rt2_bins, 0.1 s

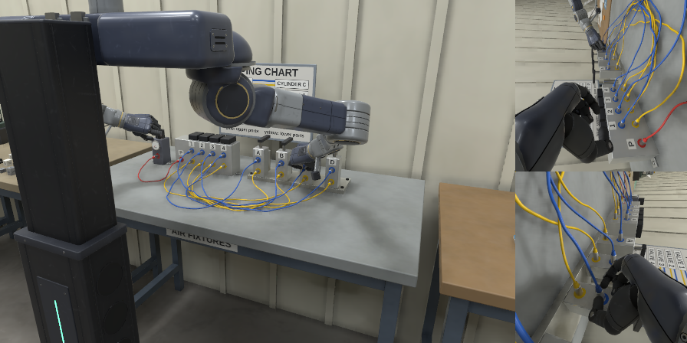R 699 -193 931, 75 2 -66, -2 100 1, 7, tips 19 30 106, 18 61 107, 7 44 63, -10 43 56, -22 41 51. L 572 353 1012, 77 -13 -63, 0 98 -21, 12, tips 17 -28 107, 18 -66 108, 6 -44 74, -10 -40 66, -22 -39 59. Base. Camera -538 -563 1366, 86 39 -33, 41 -91 0

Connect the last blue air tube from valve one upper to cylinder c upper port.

0 121 126 128 128 126 126 231 128 128 128 128 128 128 128 128 128 128 128 128 127 129 127 128 128 128 128 128 128 223 128 128 128 128 128 128 128 128 128 128 128 128 128 128 128 128 128 128
